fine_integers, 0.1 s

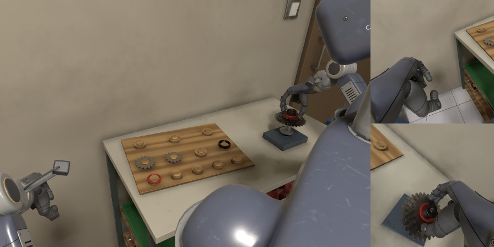R 390 -546 932, 2 1 -100, 99 -15 2, 55, tips 15 12 124, 24 81 125, 6 82 125, -10 41 64, -22 39 59. L 502 302 913, 6 -33 -94, -98 15 -11, 11, tips 17 -28 107, 18 -65 108, 6 -44 74, -10 -40 66, -21 -39 60. Base. Camera -21 383 1405, 63 -58 -51, -66 -75 4
38970,-54556,93182,23800,20427,362,5478,1455,1177,12444,2389,8123,12536,645,8186,12516,-1016,4102,6442,-2169,3944,5908,50229,30180,91256,18934,-22464,4353,1136,1740,-2818,10654,1754,-6547,10802,645,-4360,7425,-986,-4011,6612,-2145,-3900,5953,0,0,0

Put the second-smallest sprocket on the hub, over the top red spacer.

38977,-54641,93823,23800,20428,362,7087,1455,77,12444,2389,9224,12536,645,9286,12516,-1019,4101,6458,-2131,3949,5855,50226,30189,91256,18927,-22453,4363,1143,1746,-2798,10656,1751,-6576,10776,644,-4374,7431,-993,-4023,6601,-2104,-3896,5955,-8,-4,-2
